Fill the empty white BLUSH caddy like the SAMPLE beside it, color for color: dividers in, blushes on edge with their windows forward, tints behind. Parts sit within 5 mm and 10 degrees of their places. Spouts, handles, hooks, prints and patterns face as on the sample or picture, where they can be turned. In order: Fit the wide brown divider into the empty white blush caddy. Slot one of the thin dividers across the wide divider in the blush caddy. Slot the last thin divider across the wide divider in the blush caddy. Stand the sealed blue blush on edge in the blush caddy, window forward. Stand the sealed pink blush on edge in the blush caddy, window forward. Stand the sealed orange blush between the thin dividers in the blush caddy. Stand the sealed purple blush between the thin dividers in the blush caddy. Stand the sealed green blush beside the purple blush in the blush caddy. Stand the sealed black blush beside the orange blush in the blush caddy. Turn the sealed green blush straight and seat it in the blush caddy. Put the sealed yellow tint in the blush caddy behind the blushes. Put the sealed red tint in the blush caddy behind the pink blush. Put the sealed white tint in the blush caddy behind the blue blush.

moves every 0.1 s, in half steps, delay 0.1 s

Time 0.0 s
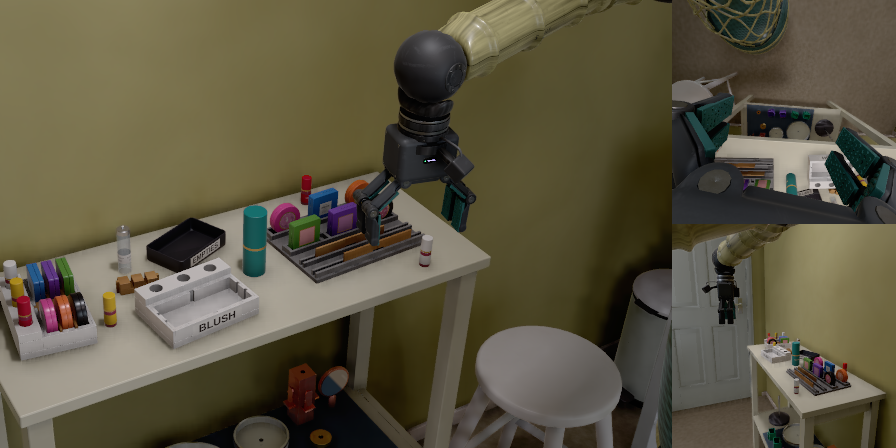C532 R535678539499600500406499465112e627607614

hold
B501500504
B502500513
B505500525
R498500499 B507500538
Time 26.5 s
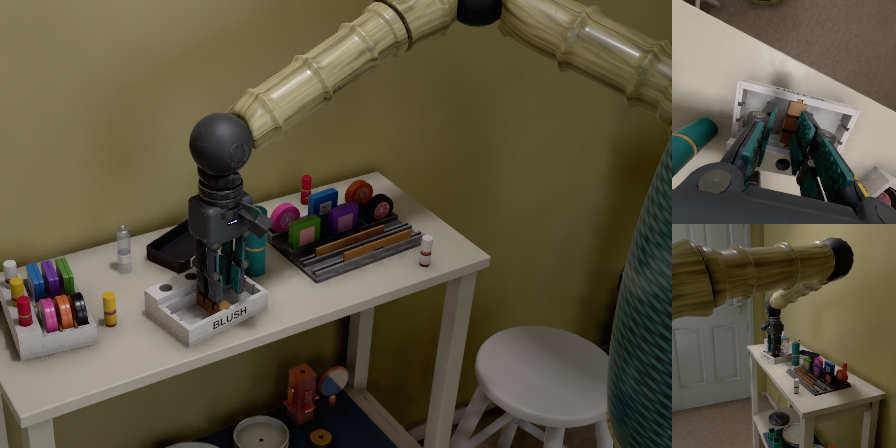C532 R471722569500600500423500436027e563626635

R573488535500568500500
R574494540500572500500
R570496548500574497500
R568500553500574497500
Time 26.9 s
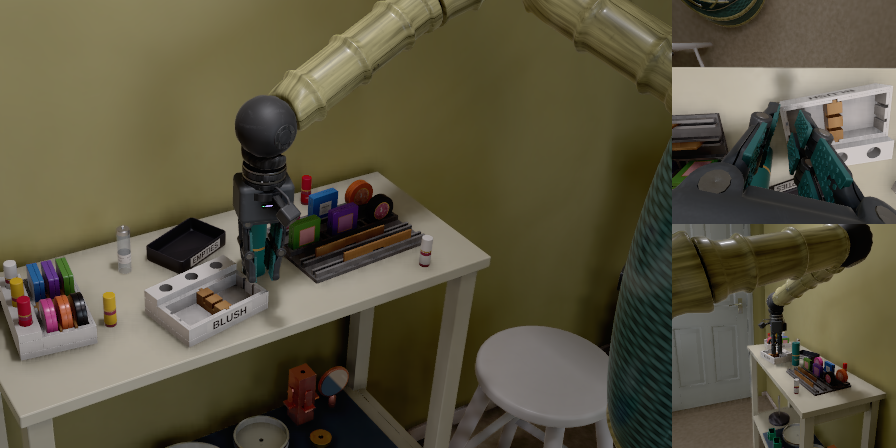C532 R486719576499600500402499479022e575618645

R562500557498574499500
R558500561500574500500
R551500566501572498500
R546502563500570497500
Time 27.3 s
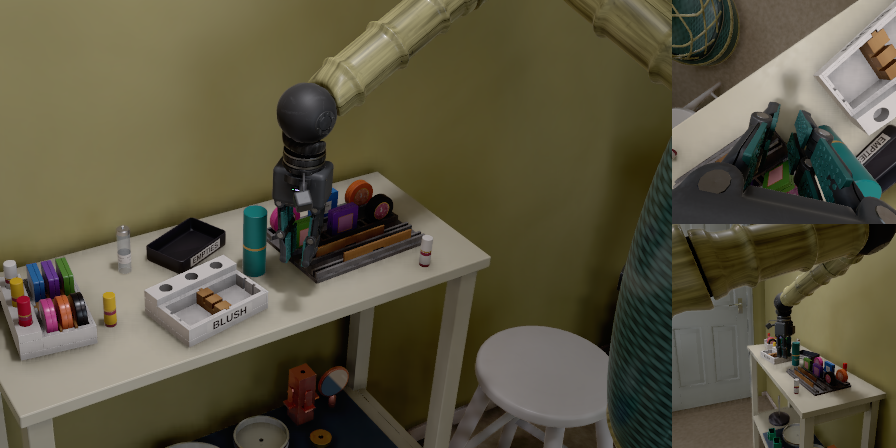C532 R500719589499600500406499534022e589612654

R538504560498562499500
R533506553500552500500
R526506546501538498500
R521508540501524498500e531506519
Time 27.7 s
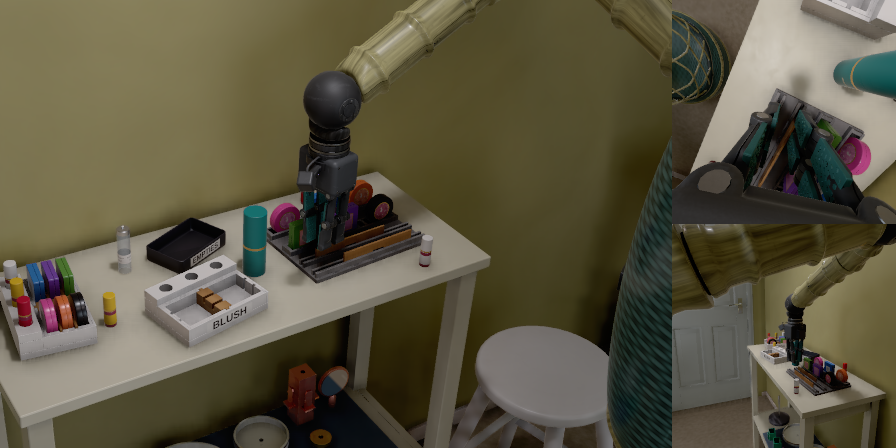C532 R509720602499600499432500573022e601610660

R515512529500512500500
R511512518
R505506507
hold
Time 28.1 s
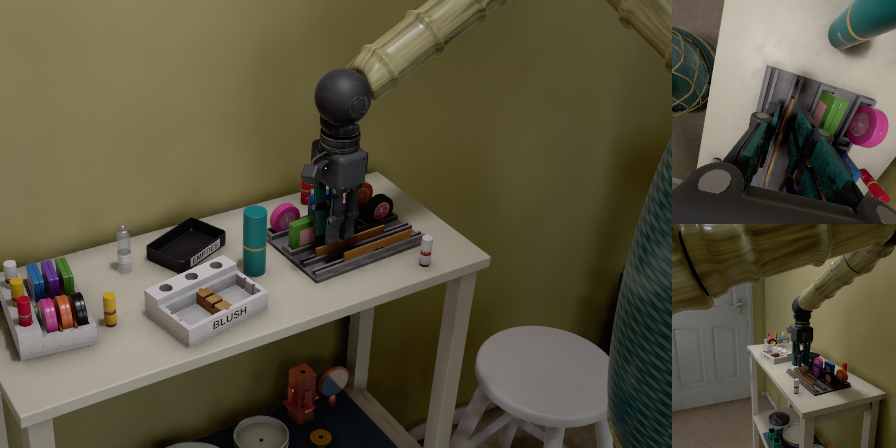C532 R512722609500600499441501581022e606612663

R498500499
hold
hold
hold
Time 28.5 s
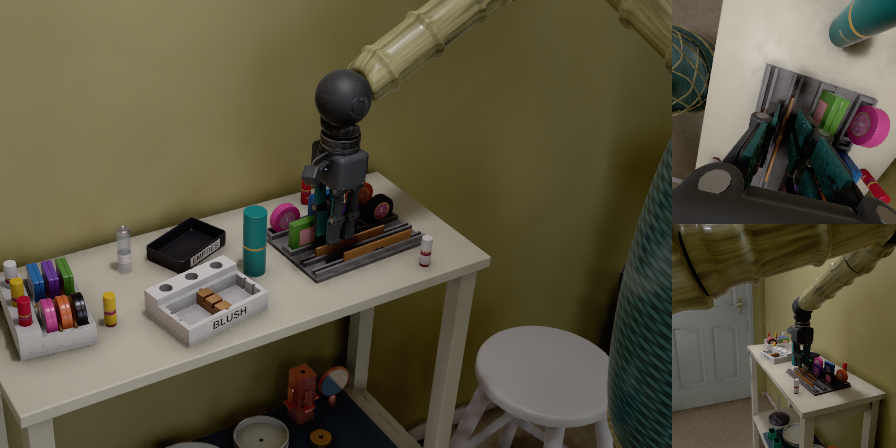C532 R512722609500600499441500581022e606612663

R498508499500502500490
R497518500
R497526503
R499528502
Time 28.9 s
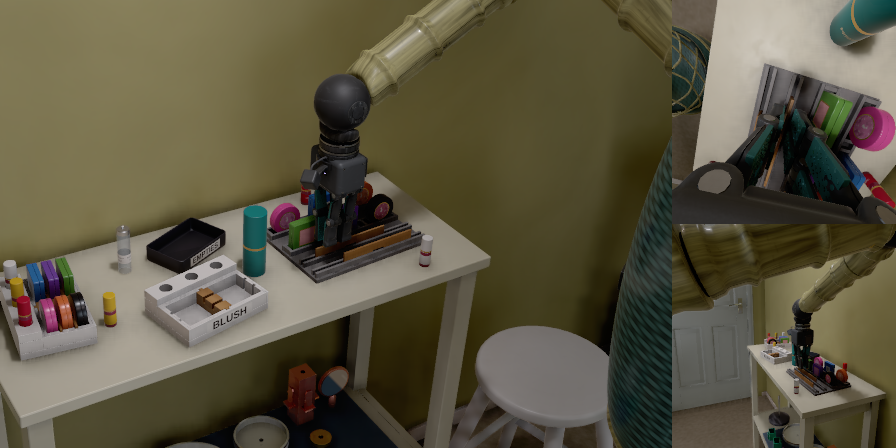C532 R512725609500600499442500581012e605613663

R500524500
R500516497
hold
R500500500
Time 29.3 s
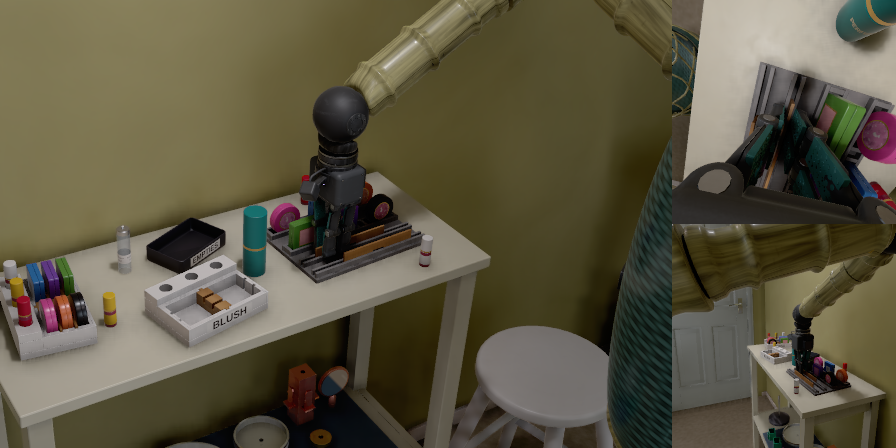C532 R512729609500600499442501581012e603615663

R500498500502500501488
R500500500
hold
hold
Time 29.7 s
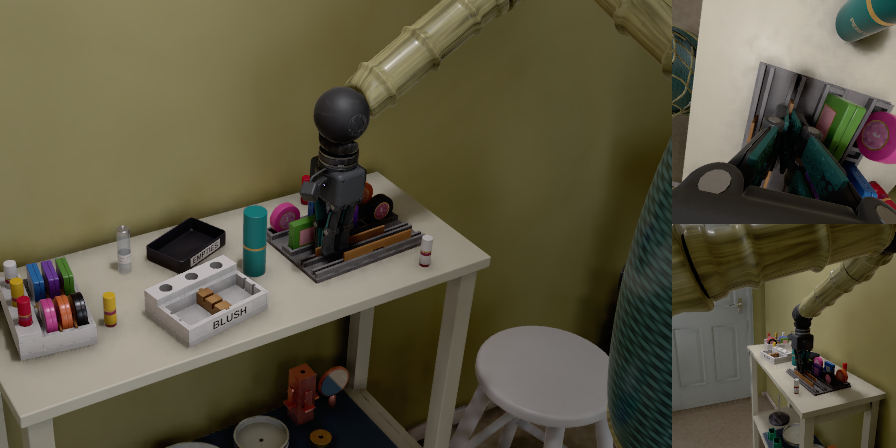C532 R512729609499600500442500581004e603615663

hold
hold
R500486500
R497470497
R482452481500498500500
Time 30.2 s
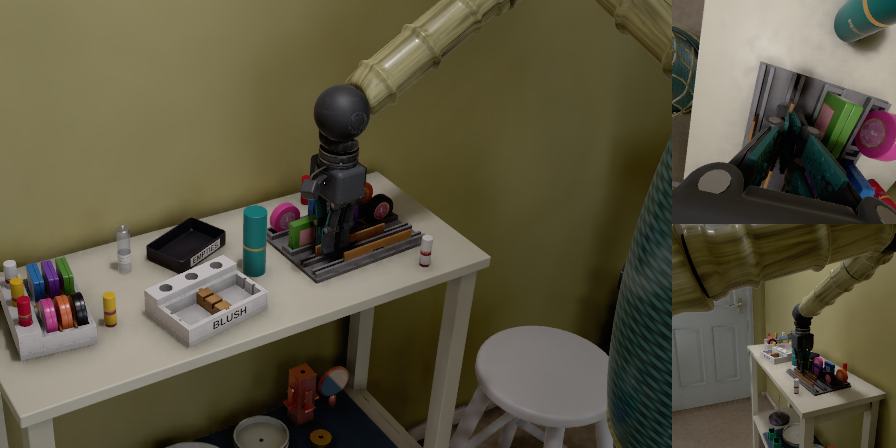C532 R512727609499600500442500581003e604615663

R465446461
R445456441501496498500
R431470430501494498500
R425486424500494500500
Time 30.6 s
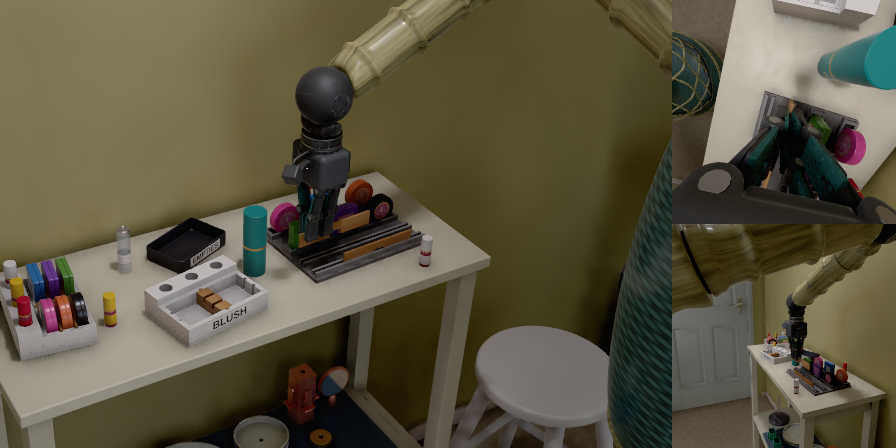C532 R503718600500600500439500580003e598610658

R424494423499494502500
R425500424499492502500
R425500422500492500500
R427500423500494500500
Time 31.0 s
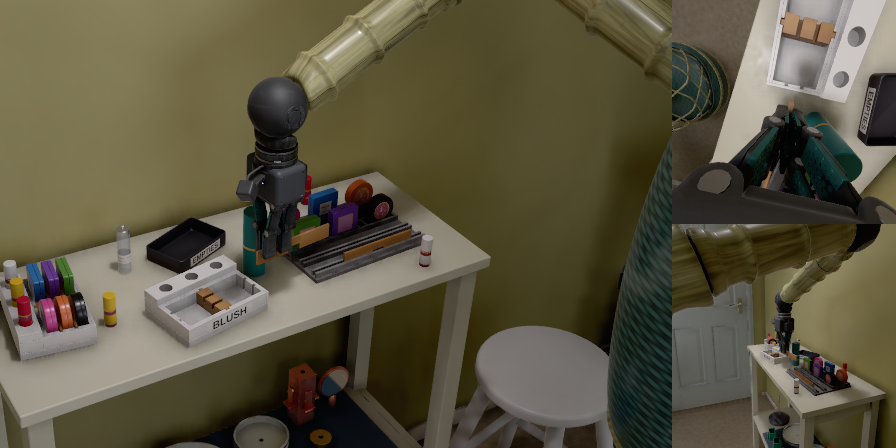C532 R486716583500600500435501576003e580610646

R428500424499494502500
R433504431500494503500
R438506438500494503500
R447508446
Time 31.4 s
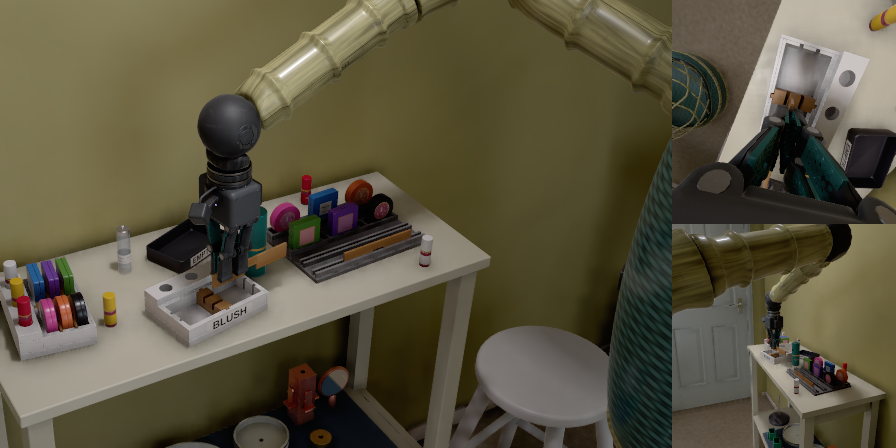C532 R471717568500600500432500573003e564614632

R459510456
R471512469500498500500
R482514481
R489512491
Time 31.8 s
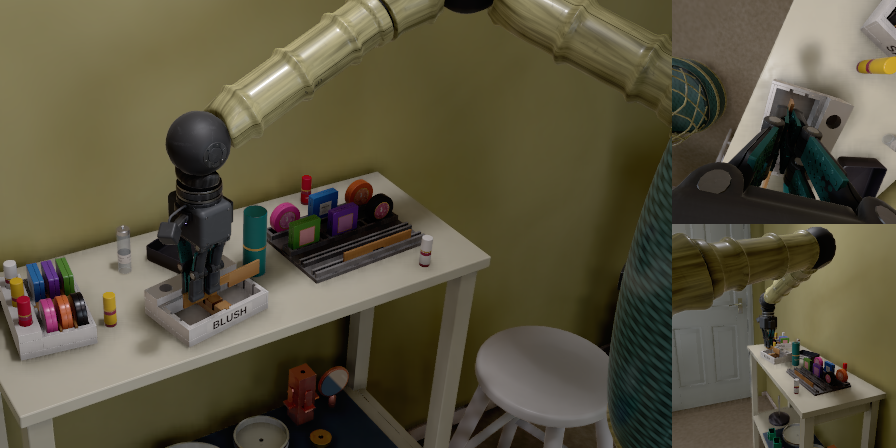C532 R463719559501600500431501572003e555618622

R495508496
hold
R500502500
R500500500
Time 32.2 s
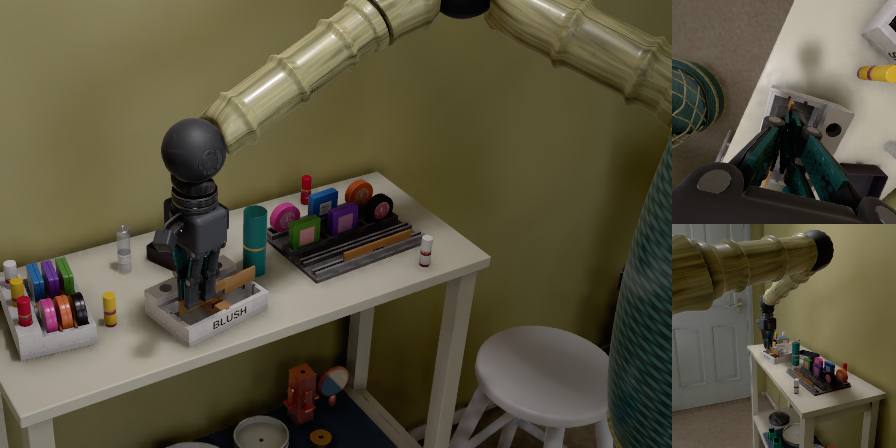C532 R462721558500600500431500572003e554620621

hold
hold
R501506498
R501512498
R501512498
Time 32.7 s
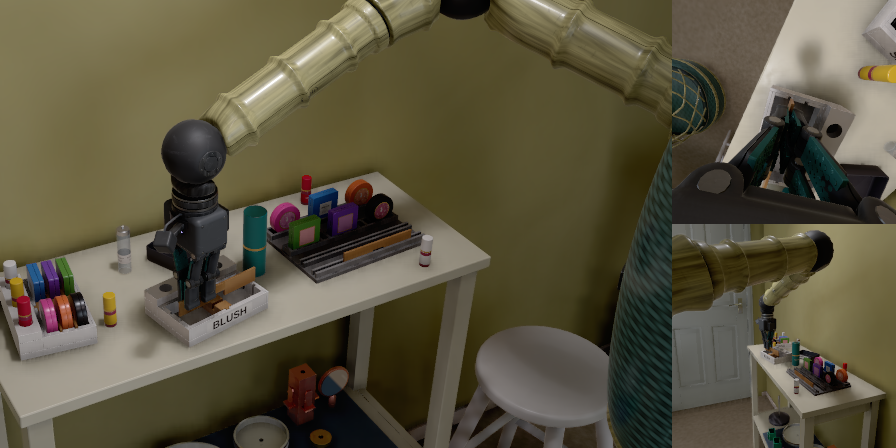C532 R462721558500600500431500572003e554620621

R501508498
R501506498
R500506500
hold
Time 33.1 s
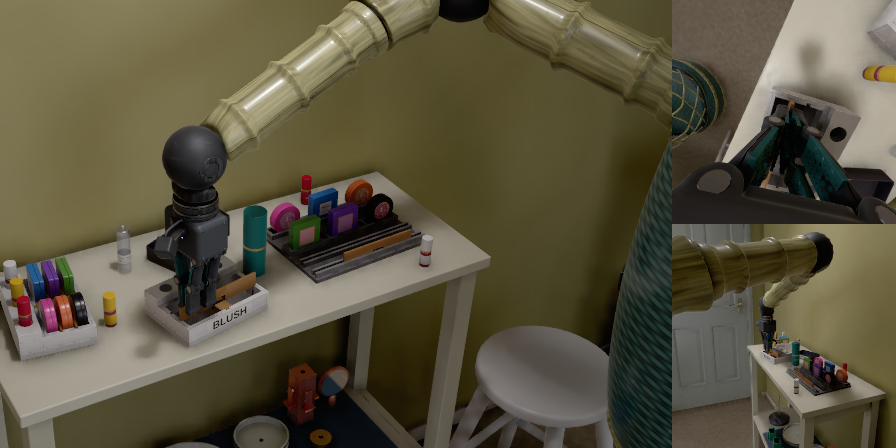C532 R462724558500600500431501572003e553621621

hold
hold
R501506498
R500510500
R500512500
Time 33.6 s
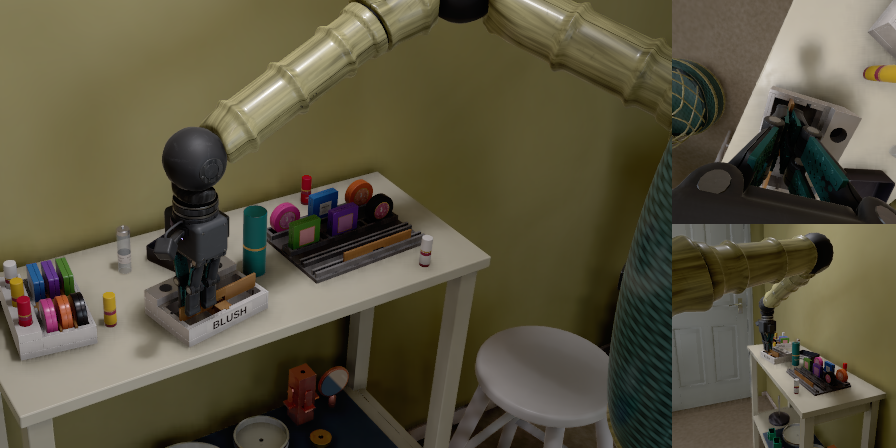C532 R462724558500600500431500572003e553621621

R500510500
R501510498
R500510500
R500508500
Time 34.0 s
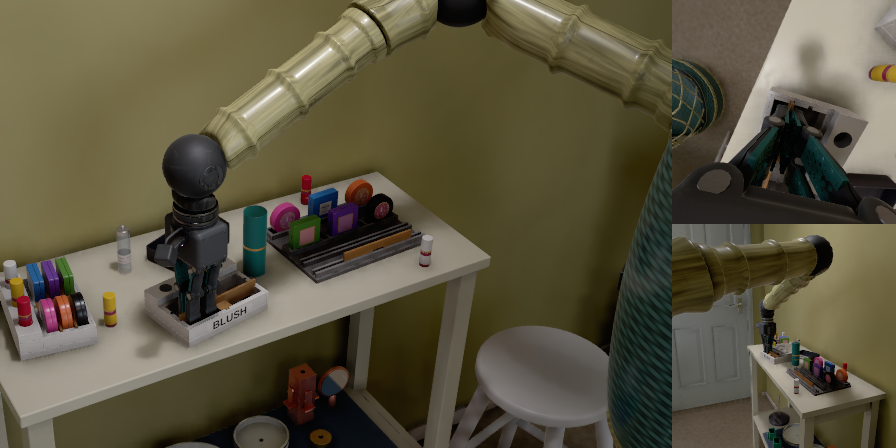C532 R462727558500600500431501572003e553623621

R500506500
hold
hold
R500502500500500500510
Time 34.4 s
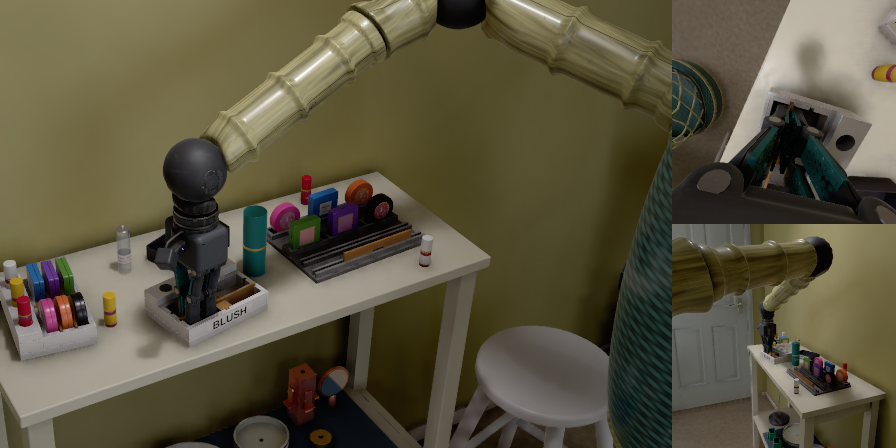C532 R462728558500600500431500572003e553624621

R498502499500500500503
hold
R501500498
hold
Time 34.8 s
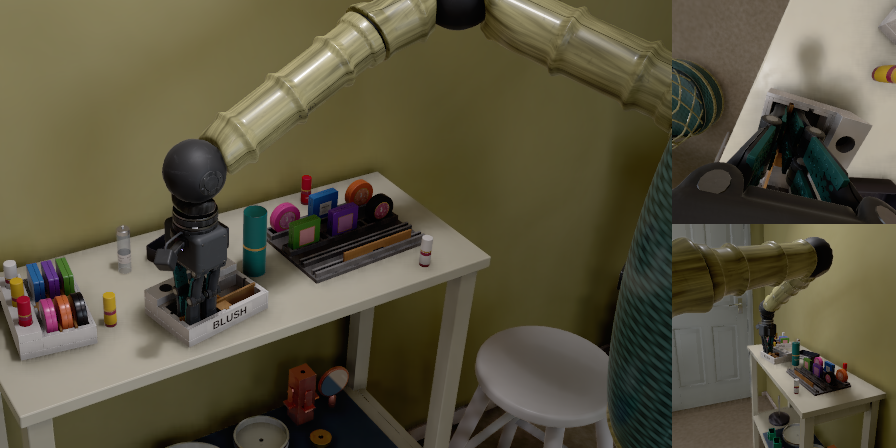C532 R462729558500600499431500572008e553624620

hold
hold
hold
hold
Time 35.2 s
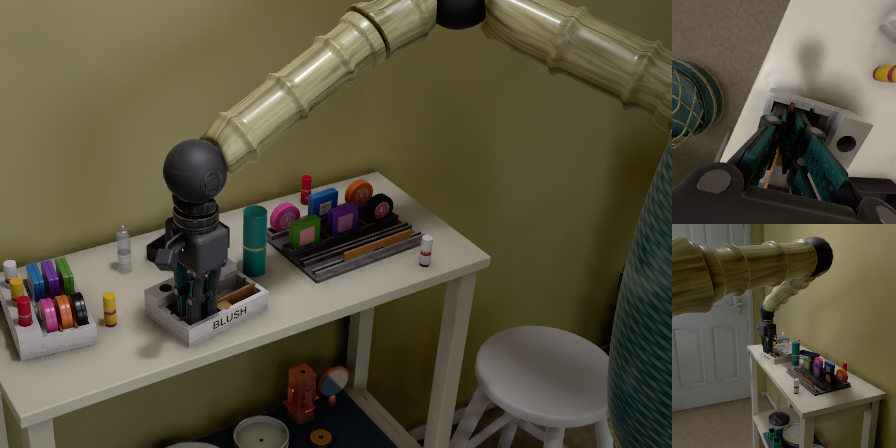C532 R462729558500600499431500572008e553624621

hold
R500484500
R503468503
R525458519
R552460540500502500500
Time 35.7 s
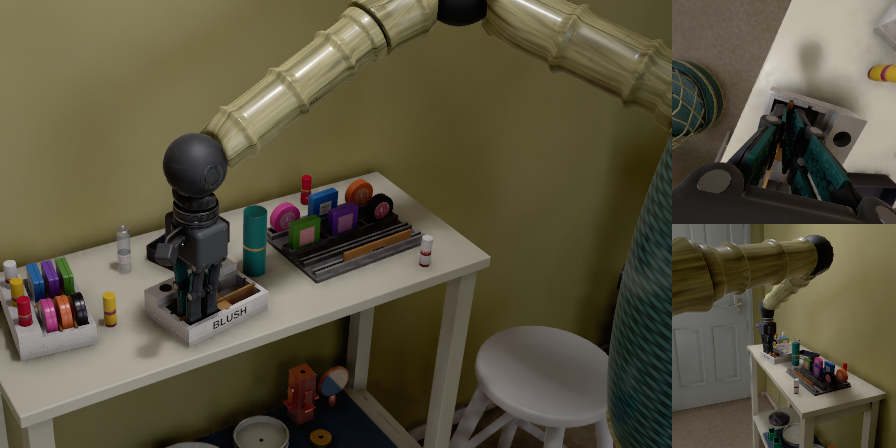C532 R462726558500600499431500572008e553622621

R572470560500506500500
R584484568500506500514
R590494570500506500500
R590498570500506497500
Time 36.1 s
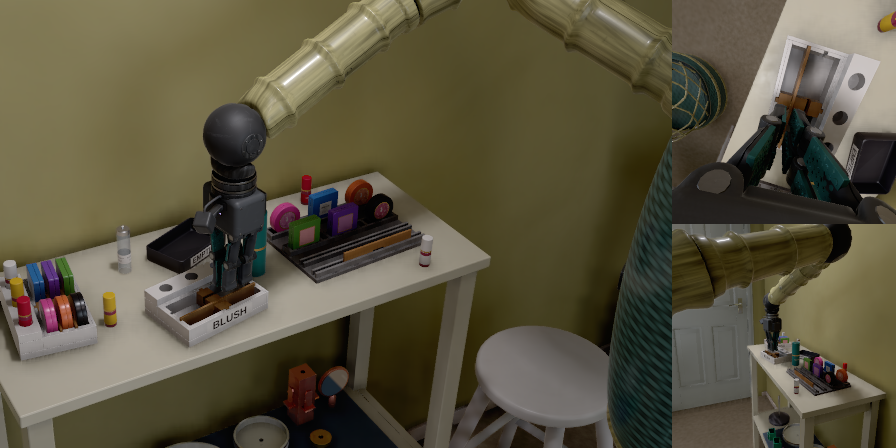C532 R476719569499600500433500574010e566614634

R591500572500506497500
R590500570500508497500
R590500570501508498500
R589500572500506500500
